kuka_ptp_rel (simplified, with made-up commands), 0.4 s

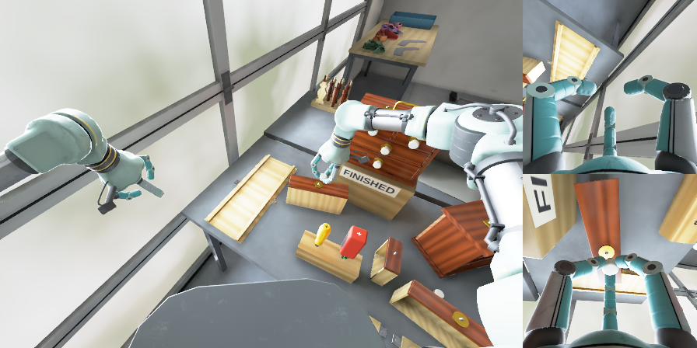R joints 91 35 -115 70 127 -77 -73, 592 -260 959, -1 10 -99, -58 81 9, 17, tips 0 -15 145, 14 9 145, -15 9 145. L joints 67 59 -62 120 108 -105 25, 486 270 1066, 28 -14 -95, -40 88 -25, 43, tips 0 30 132, 26 -14 132, -25 -15 132. Torso joints 476. Base. Head -4 47. Camera 107 -4 1511, 68 -5 -73, -7 -100 0

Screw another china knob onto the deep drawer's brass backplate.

R: PTP_REL {A1 -0.09, A2 -0.38, A3 -0.25, A4 -0.45, A5 0.16, A6 0.25, A7 -0.22}
R: GRIP(19.8)
L: PTP_REL {A1 -0.07, A2 0.03, A3 0.05, A4 -0.04, A5 -0.03, A6 0.04, A7 -0.09}
L: GRIP(43.0)
